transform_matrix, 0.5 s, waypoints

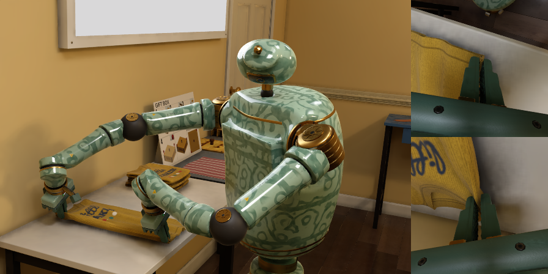R 603 -374 27, -22 -43 -88, 70 56 -44, 6. L 366 -80 25, -37 -24 -90, 72 54 -44, 4. Base. Camera 958 1232 685, -46 -85 -23, -88 47 4
right matrix: -0.677 0.703 -0.217 0.603 0.714 0.556 -0.426 -0.374 -0.179 -0.443 -0.879 0.027; gripper: 0.006
left matrix: -0.589 0.717 -0.373 0.366 0.807 0.541 -0.236 -0.080 0.032 -0.440 -0.897 0.025; gripper: 0.004
base: 0.000 0.000 0.000

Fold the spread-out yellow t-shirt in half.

right matrix: -0.677 0.703 -0.217 0.602 0.714 0.556 -0.426 -0.375 -0.179 -0.443 -0.878 0.029; gripper: 0.022
left matrix: -0.590 0.716 -0.373 0.365 0.807 0.541 -0.237 -0.081 0.033 -0.441 -0.897 0.028; gripper: 0.026
